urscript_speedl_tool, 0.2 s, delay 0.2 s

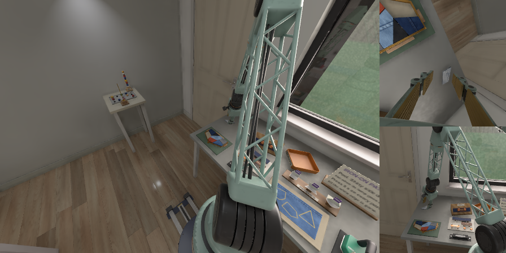R 348 706 855, 11 89 44, 5 -44 90, 67. Base. Camera 808, 0 68 73, 100 0 0

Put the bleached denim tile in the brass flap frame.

speedl(in_tool([-0.009, 0.009, 0.023, -0.02, -0.04, -0.03]), a=5)
rq_move(159)
set_base([0.000, 0.000, 0.00])
